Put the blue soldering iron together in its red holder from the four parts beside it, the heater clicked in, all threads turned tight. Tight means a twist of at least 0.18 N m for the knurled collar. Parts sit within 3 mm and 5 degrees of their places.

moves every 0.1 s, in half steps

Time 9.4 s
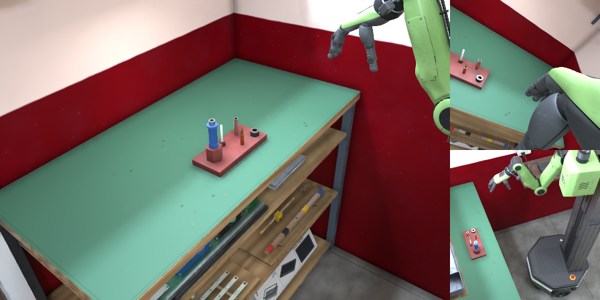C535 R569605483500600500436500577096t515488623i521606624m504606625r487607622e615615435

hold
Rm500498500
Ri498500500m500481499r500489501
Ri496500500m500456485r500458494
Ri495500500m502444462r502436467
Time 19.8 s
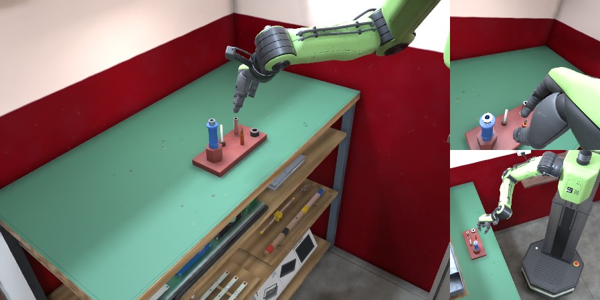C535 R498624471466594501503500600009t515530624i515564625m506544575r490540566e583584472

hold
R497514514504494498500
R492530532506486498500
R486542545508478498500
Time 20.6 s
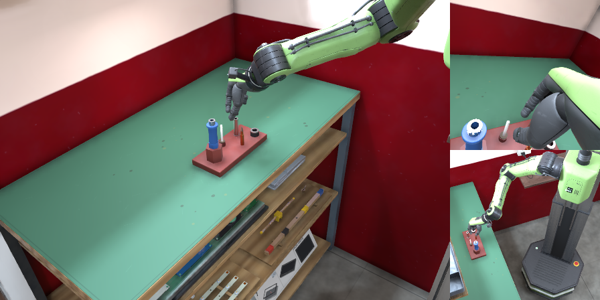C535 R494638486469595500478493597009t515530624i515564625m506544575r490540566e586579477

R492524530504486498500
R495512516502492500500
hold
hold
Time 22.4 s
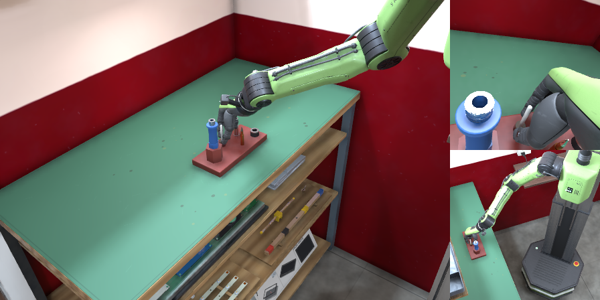C535 R488660489472596491471500596009t515530624i515564625m506544575r490540566e579589466

Rt500505500i500496500
Rt500506500i500495500
Ri500495500
Rt500505500i501494500
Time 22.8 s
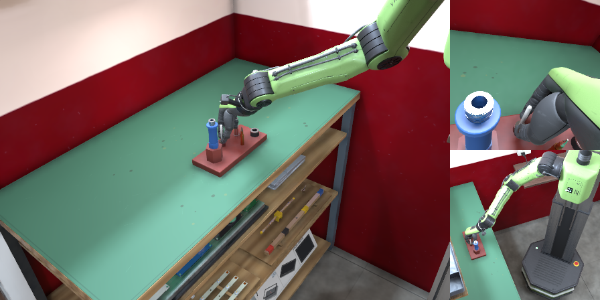C535 R488660489472596491471500596002t515535624i516560626m506544575r490540566e579589466

Rt500505500i501495500
Rt500505500i501494500
Rt500501500i501494500
Rt500504498i500496498m500500499r500500499
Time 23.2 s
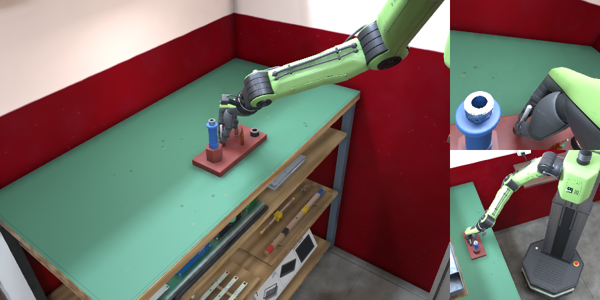C535 R488660489472596491471500596000t515537625i516555626m506544575r490540566e579589466

Rt501507497i501494497m500500497r500500497
Rt501508497
Rt501509498i501493498m500500497r500500497
Rt501508498m500500497r500500497
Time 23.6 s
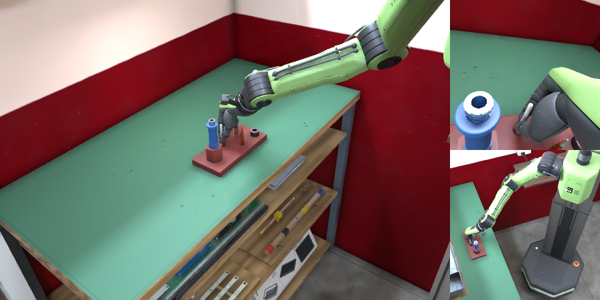C535 R488660489472596491471500596000t515539624i516555626m506544571r490540563e579589466

Rm500500497
R500496498t501507498m500500497r500500497
R500480498502500500500
R500462498504500502500m500500497r500501498
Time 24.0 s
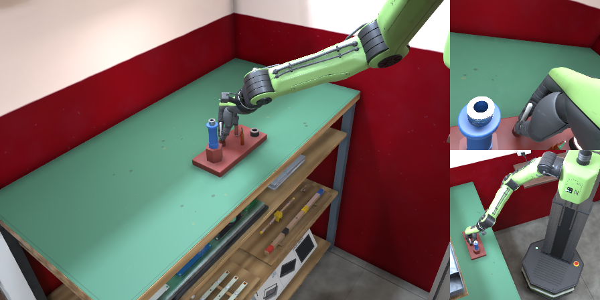C535 R488657489472596493471499596000t515539624i516555626m506544568r490540560e579589467

R498448492504504502500
R495438484504506502500
R493424476504510502500
R491412470504516500500
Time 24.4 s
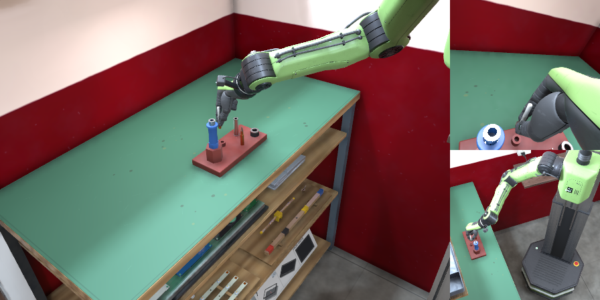C535 R487642486470595498477495597000t515539624i516555626m506544566r490541559e580585471

R486410463504518500500
R486420457500518498500
R484454453494514498500
R482488455488510499500
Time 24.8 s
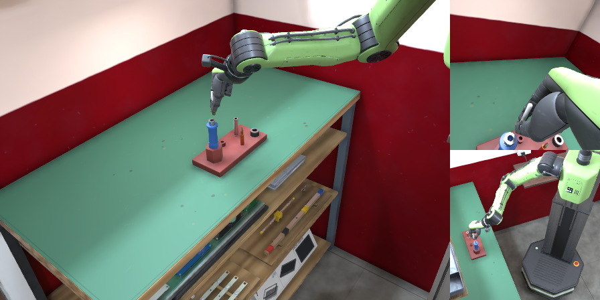C535 R484629478470596500488496599000t515539624i516555626m506544566r490541559e574586469

R489500473
R496500490
hold
hold
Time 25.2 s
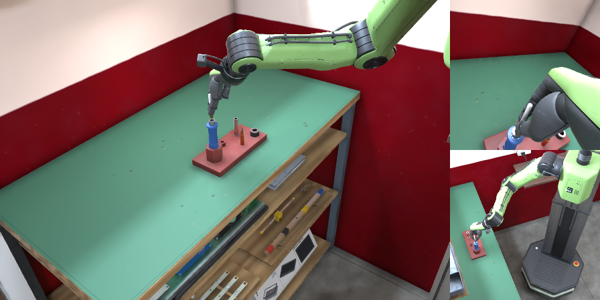C535 R483629474471596497490500599000t515539624i516555626m506544566r490541559e572589466

R500502498502494500500
R500504498504488500500
R500504500504484502500
R500504500504484502500
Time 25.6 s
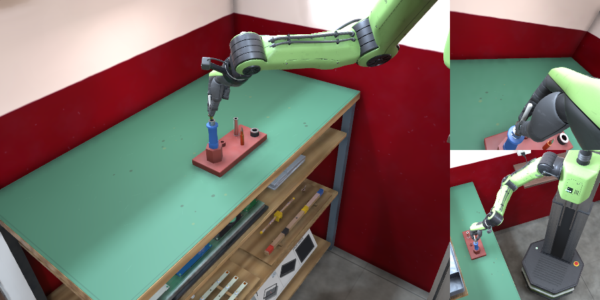C535 R482629474471596497481497598000t515539624i516555626m506544566r490541559e574588467

R500506498502490500500
R500508498500494500500
R500510500
R500508502500496500500
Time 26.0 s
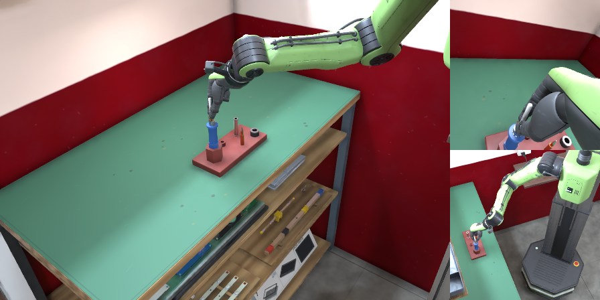C535 R482631474471596496477497597000t515539624i516555626m506544566r490541559e575587468

R500504500
hold
hold
R500506500500496500500t501510497i502490496m500500499r500501499
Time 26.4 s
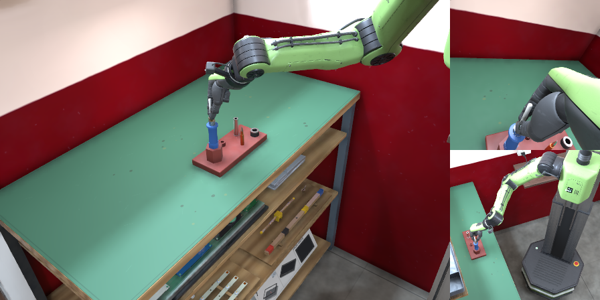C535 R482632474471596496475497597000t515539624i516555626m506544566r490541559e576587468

R500512500500494500500i502489496m500501498r500501498
R500514500500494500500t501511497
R502516500500494500500m500501498r500501498
R502520500500494500500
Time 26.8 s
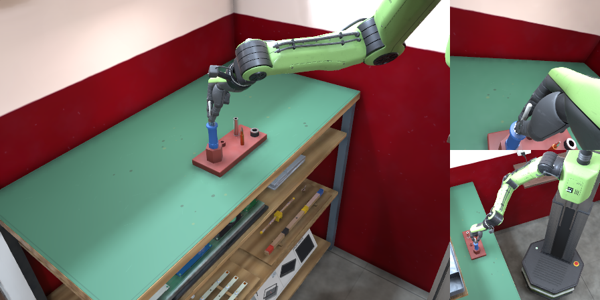C535 R482633473470595494470496595000t515539624i516555626m506545564r490543557e577587468

R502524504500494498500
hold
R500522506
hold
hold
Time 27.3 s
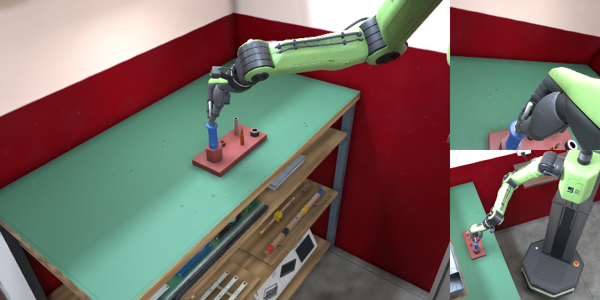C535 R482633473470595494468496595000t515540624i516555626m506545564r490543556e578587468

R500512506498506498500
R500500506498510498500
R498494504498510498500
R500490502500508498500
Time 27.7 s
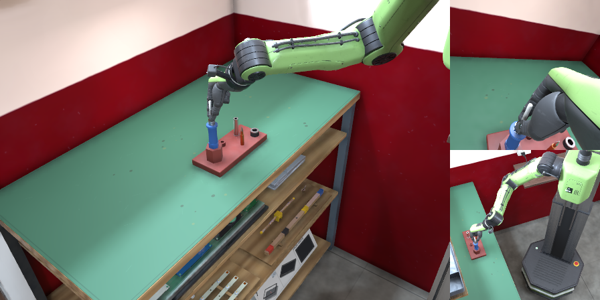C535 R482633474470595495473497596000t515539625i516555626m506545564r490543556e577587468

R502490500t501509497i501490497m500500499
R502494498500502500500t502506498i501493498m500499500
Rt502505498i501494498m500499502r500499502
Rm500499503r500499503
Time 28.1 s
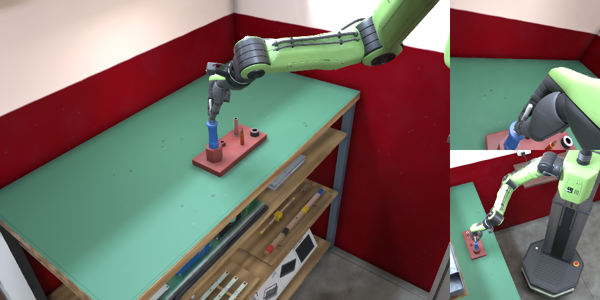C535 R483632474471595496475497597000t515538625i516555626m506545564r490543557e576588468

Rt501506498m500499503r500499503
R500504500500498500500m500500503r500499502
R500510500500496500500t500505499i500496499m500500501
R500508500500496500500t500502500i500499500m500500499r500500499
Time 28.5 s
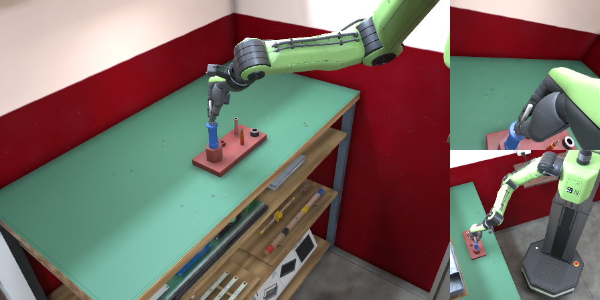C535 R482633474471595495473497596000t515538625i516556626m506544567r490541560e576588468

Rt500499500i500501500m500500498
Rt500497500i500502500
Rt501496500i500503500
Rt501495500i500504500
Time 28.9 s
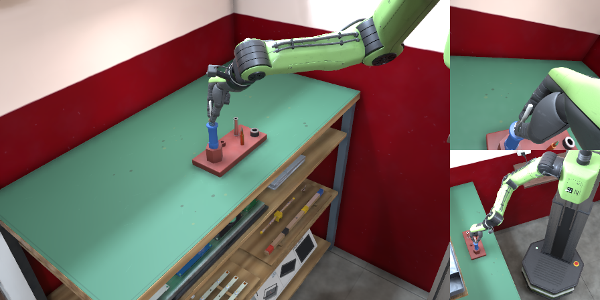C535 R482633474471596495473497596001t515535625i516558626m506544565r490542558e577588468

Rt500492500i499508500m500500502r500499503
Rt500494500m500501504r500499505
Rt500497500i499504500m500500504r500499506
Rm500501504
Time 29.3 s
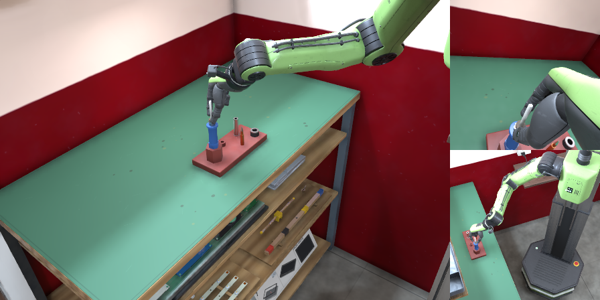C535 R482633474471596495473497596010t515529625i515564626m506545569r490541563e577588468

Rm500500502r500500503
Rm500500502
Rm500500502
hold
Rm500500502
hold
Rm500499501
R502496500m500499501
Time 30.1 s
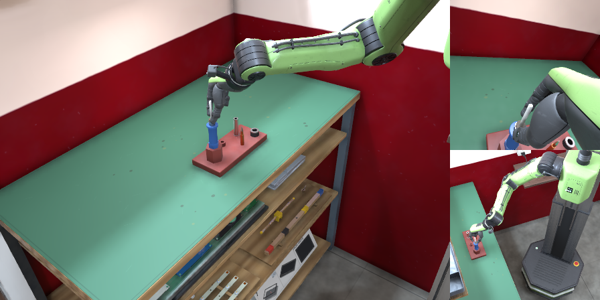C535 R482633474471595495473497596010t515529625i515564626m506544573r490541566e577588468

R508476500504500502500
R518458503508500502500t500499500i500501500
R535476516508502502500
R552508529506504502500
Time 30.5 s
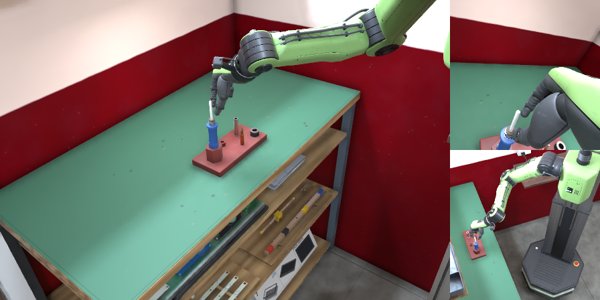C535 R485627475470595499473493596010t515529625i515565626m506544574r490541566e580583473

R558536539502506500500
R558552543498508498500
R556558543496508498500
R554556541496506498500
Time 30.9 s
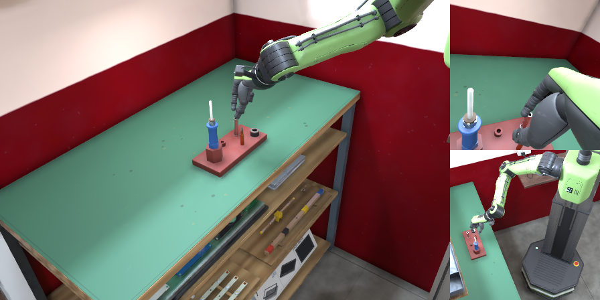C535 R499638485470595501479493597011t515528625i515565626m506544574r490541566e589575480

R546546534496504498500
R533532524496504500500
R517516511
hold
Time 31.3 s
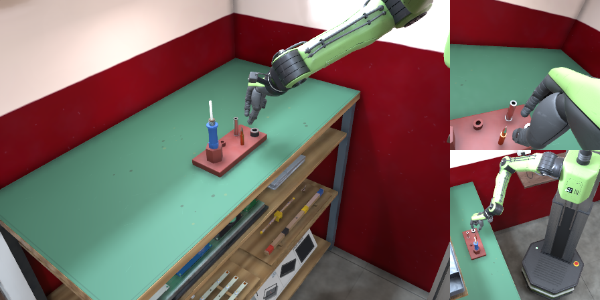C535 R507645491470595499481495598011t515528625i515565626m506544574r490541566e593572482

R500500498
R500500500
R500504500
R492530498496500498500
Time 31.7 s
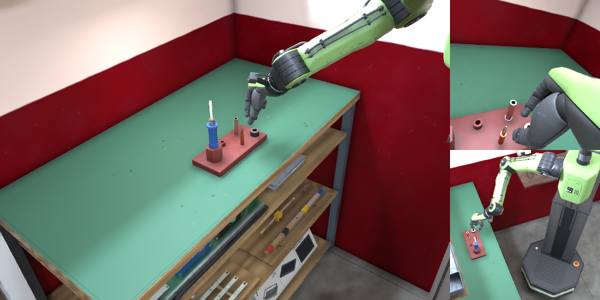C535 R507646491470595499481495598011t515528625i515565626m506544574r490541566e593572481

R482554497492500498500
R480560495492500498500
R484552495492498498500
R488540497
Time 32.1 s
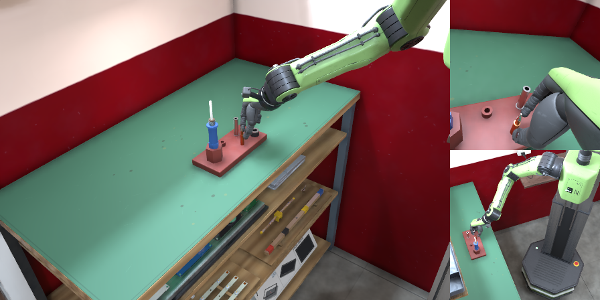C535 R503656490472596494481501598011t515528625i515565626m506544574r490541566e590583473

R492530498496500498500
R496516500
hold
R500500500
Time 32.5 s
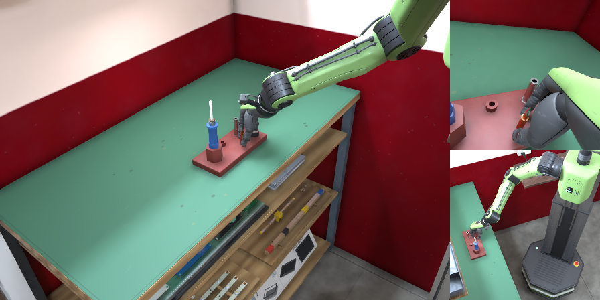C535 R502662489472596491481503598011t515528625i515565626m506544574r490541566e588586470

Rt500506500i500494500
Ri501493500
R500498500t500506500i501492500
Rt500506499i501492499
